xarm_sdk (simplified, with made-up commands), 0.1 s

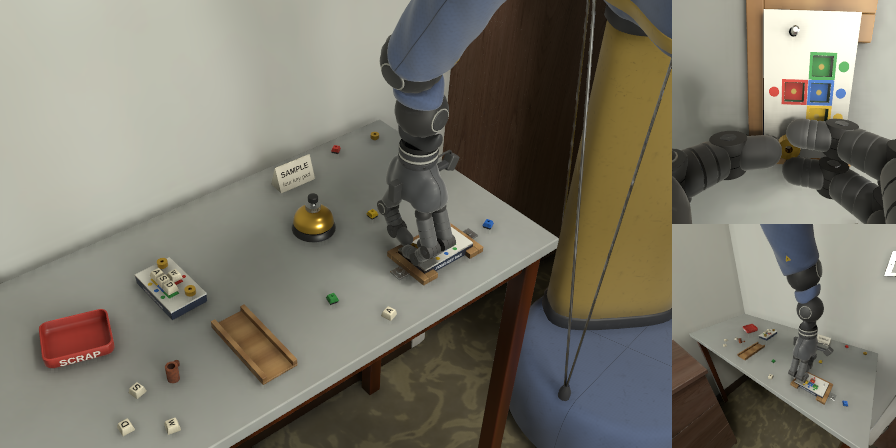R 292 -614 24, 0 0 -100, 86 52 0, 2, tips 0 -13 158, 15 11 159, -15 10 159. Camera 1293 -825 919, -77 7 -64, 9 100 0
arm.set_servo_cartesian([291.9, -614.1, 24.3, -179.8, -0.1, 121.1])
arm.set_gripper_position(9)
arm.move_thumb(0.0, -13.5, 157.7)
arm.move_index(15.2, 11.1, 159.2)
arm.move_middle(-15.2, 10.0, 159.3)

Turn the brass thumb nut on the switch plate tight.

arm.set_servo_cartesian([291.9, -612.9, 23.8, -179.7, -0.2, 96.1])
arm.set_gripper_position(0)
arm.move_thumb(0.0, -10.0, 156.0)
arm.move_index(15.2, 8.4, 157.7)
arm.move_middle(-15.2, 6.4, 157.5)
